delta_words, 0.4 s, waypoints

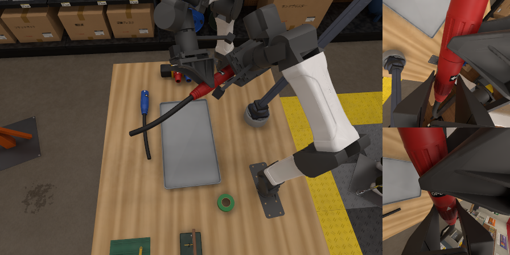R 53 512 423, 20 62 -76, 45 -74 -49, 34. L 106 513 466, -21 80 57, -53 -58 62, 43. Camera 1700, 1 87 48, 100 -1 0

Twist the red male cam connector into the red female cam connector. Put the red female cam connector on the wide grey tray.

R down 4 tipaway 1 close 10 L up 8 near 2 tipaway 2 tipleft 1 open 13
